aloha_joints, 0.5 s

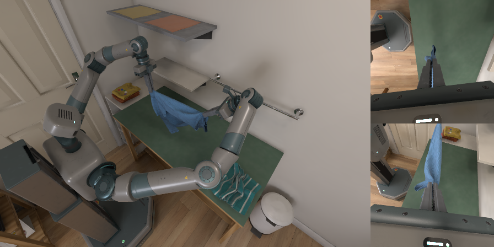R joints 117 50 -83 60 -40 109 -64, 603 -341 405, -9 70 -70, 99 13 0, 3. L joints 126 19 -85 79 -56 104 -13, 554 34 402, 2 -13 -99, 99 14 0, 5. Torso joints 536. Base. Camera 59 -665 995, 52 44 -73, 66 -75 2
[2.206, 0.325, -1.479, 1.376, -0.973, 1.811, -0.234, 0.04, 2.036, 0.871, -1.448, 1.048, -0.695, 1.909, -1.114, 0.03, 0.536, 0.000, 0.000, 0.000]

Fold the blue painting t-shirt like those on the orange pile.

[2.206, 0.328, -1.478, 1.379, -0.972, 1.811, -0.234, 0.05, 2.035, 0.869, -1.447, 1.053, -0.695, 1.904, -1.108, 0.01, 0.536, 0.000, 0.000, 0.001]
